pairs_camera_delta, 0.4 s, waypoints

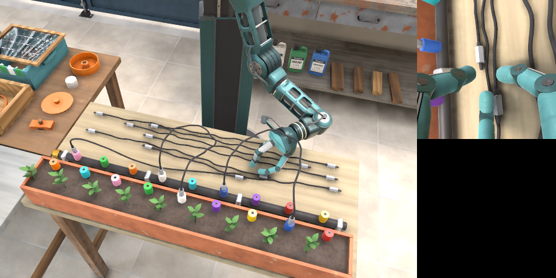R 158 84 1142, -68 67 29, 58 26 77, 28, tips 0 -23 153, 19 11 152, -19 11 152. Base. Camera 982, 0 -63 -78

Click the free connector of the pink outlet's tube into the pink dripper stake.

position x=-19 y=+13 z=-9 rotation rx=+0.2 ry=+3.0 rz=+3.4 thumb thumb_x=+0 thumb_y=+1 thumb_z=+0 index index_x=+0 index_y=+0 index_z=+0 middle middle_x=+0 middle_y=+0 middle_z=-1 | base forward=+0 left=+0 turn_left=+0.0
